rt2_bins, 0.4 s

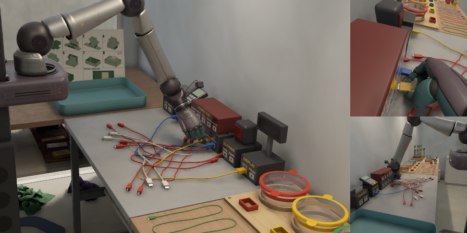R 636 -113 33, 44 -2 -90, -14 -99 -4, 5, tips 8 34 123, 15 62 126, 6 45 63, -10 43 56, -22 42 51. Base. Camera -225 -1654 799, 40 84 -36, 91 -42 4

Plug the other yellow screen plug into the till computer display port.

0 123 124 128 128 128 128 255 127 118 135 125 139 136 128 128 128 128 128 128 128 128 128 128 128 128
